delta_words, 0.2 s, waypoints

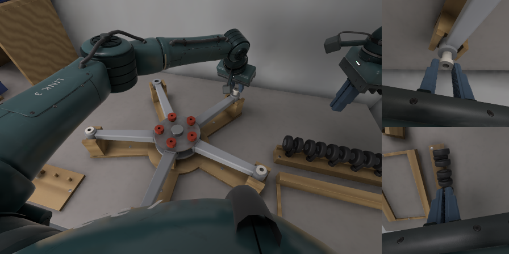R 361 295 329, -2 100 -2, 17 2 99, 3. L 167 393 533, 27 89 37, -81 0 58, 23. Base. Head 15 49. Camera 530, 0 76 66, 100 0 0

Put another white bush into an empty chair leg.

R up 1 away 1 open 4 L left 1 down 21 near 1 tipaway 0 close 11 B500500500
